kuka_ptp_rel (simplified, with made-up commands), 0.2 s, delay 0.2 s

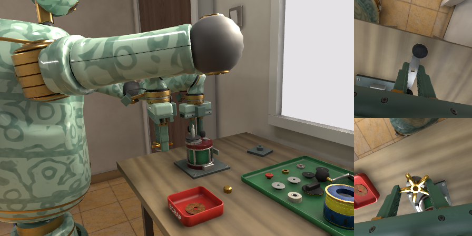R joints 109 43 -101 138 -122 98 -107, 345 -147 908, 1 0 -100, 14 99 0, 49. L joints 76 5 -64 75 107 -131 19, 543 12 856, -1 0 -100, 100 2 -1, 17. Torso joints 254. Base. Camera 97 -799 1146, 40 88 -23, 90 -43 -6

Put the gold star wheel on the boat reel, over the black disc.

R: PTP_REL {A1 2.11, A2 -1.73, A3 -0.06, A4 -8.05, A5 2.13, A6 1.35, A7 -7.08}
R: GRIP(39.4)
L: PTP_REL {A1 -0.01, A2 -0.05, A3 0.04, A4 -0.15, A5 -0.06, A6 0.03, A7 -0.13}
L: GRIP(0.0)
